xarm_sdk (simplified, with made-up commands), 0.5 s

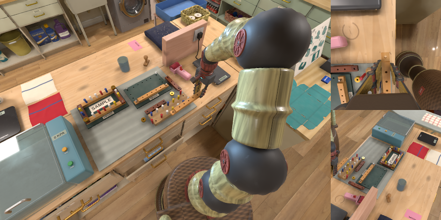R 531 -142 105, 1 0 -100, -91 -41 -1, 25. Camera 42 175 839, 49 -11 -86, -22 -97 0
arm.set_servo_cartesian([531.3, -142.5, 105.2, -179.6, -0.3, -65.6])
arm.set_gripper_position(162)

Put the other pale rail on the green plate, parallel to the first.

arm.set_servo_cartesian([612.0, -70.2, 124.5, -180.2, 0.0, -66.1])
arm.set_gripper_position(101)
